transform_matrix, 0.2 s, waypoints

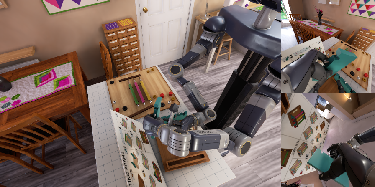R 552 132 1069, 83 -56 -4, 53 77 35, 83, tips 15 -2 124, 24 96 126, 6 96 125, -10 40 66, -21 39 59. L 588 102 1125, -40 -55 -73, -83 56 3, 11, tips 15 -31 124, 25 -56 126, 7 -58 125, -10 -43 56, -22 -42 51. Base. Camera 710 421 1715, -14 -64 -76, -94 33 -10
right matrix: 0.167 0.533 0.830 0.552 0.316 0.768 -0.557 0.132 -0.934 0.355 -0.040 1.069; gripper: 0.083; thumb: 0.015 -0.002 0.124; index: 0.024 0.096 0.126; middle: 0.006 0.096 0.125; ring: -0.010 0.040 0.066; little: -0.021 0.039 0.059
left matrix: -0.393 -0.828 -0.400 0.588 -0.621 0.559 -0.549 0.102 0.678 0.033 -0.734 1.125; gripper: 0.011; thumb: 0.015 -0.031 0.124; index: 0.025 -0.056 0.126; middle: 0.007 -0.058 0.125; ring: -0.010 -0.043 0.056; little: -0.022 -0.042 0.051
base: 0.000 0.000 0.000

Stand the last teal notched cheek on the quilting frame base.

right matrix: 0.167 0.534 0.829 0.534 0.315 0.768 -0.558 0.068 -0.934 0.355 -0.040 1.047; gripper: 0.084; thumb: 0.015 -0.003 0.125; index: 0.024 0.096 0.125
left matrix: -0.678 -0.664 -0.315 0.605 -0.573 0.746 -0.339 0.135 0.460 -0.049 -0.886 1.139; gripper: 0.000; thumb: 0.024 -0.077 0.098; index: 0.018 -0.030 0.112; middle: 0.005 -0.038 0.113; ring: -0.011 -0.042 0.056
